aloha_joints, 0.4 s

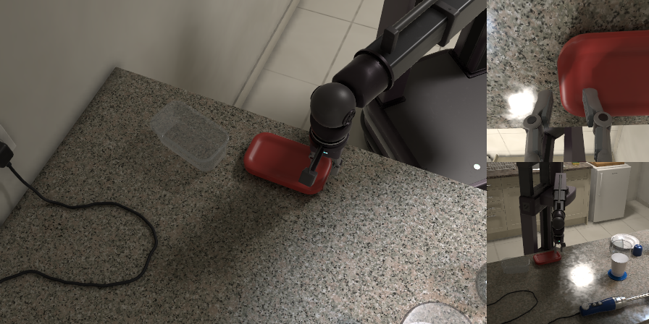R joints 67 151 138 0 -90 -22, 348 -708 47, 0 1 -100, -71 -71 -1, 29. Torso joints 623. Camera 821 -1006 983, -50 14 -86, 35 93 -5
[1.174, 0.151, 0.138, 0.006, -1.576, -0.390, 0.41, 0.623]

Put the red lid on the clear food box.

[1.174, 0.151, 0.138, 0.006, -1.576, -0.390, 0.41, 0.618]
